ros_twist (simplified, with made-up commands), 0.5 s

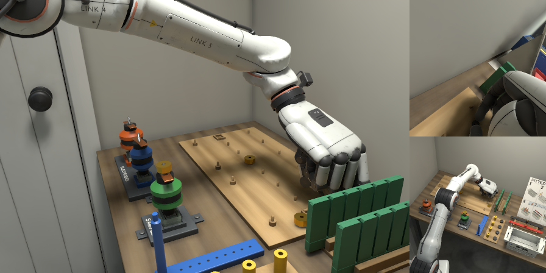R 702 -391 865, 0 -5 -100, -11 -99 5, 1, tips 25 49 155, 26 80 157, 9 63 92, -14 59 82, -31 58 74. Camera 155 -610 1228, 65 66 -38, 69 -72 -5

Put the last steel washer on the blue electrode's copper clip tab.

twist: {linear: {x: -0.051, y: 0.085, z: 0.085}, angular: {x: 0.00, y: 0.00, z: 0.22}}
gripper: {position: 0.000}
thumb: {thumb_x: -0.001, thumb_y: -0.004, thumb_z: 0.001}
index: {index_x: -0.001, index_y: 0.004, index_z: -0.001}
middle: {middle_x: 0.000, middle_y: 0.000, middle_z: 0.007}
ring: {ring_x: 0.001, ring_y: -0.003, ring_z: 0.007}
little: {little_x: 0.001, little_y: -0.002, little_z: 0.005}
